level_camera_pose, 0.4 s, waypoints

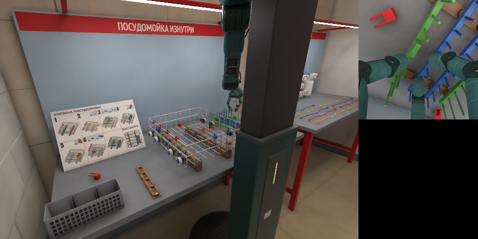R 408 390 1267, 0 100 0, -86 0 -51, 32, tips 0 -24 152, 21 12 152, -21 12 153. Base. Camera 505, -1 34 94, 100 4 0
R602597567500600500414500449032t500500500i500500500m500500500 B500500500

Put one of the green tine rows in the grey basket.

R602613567500600500414500449031
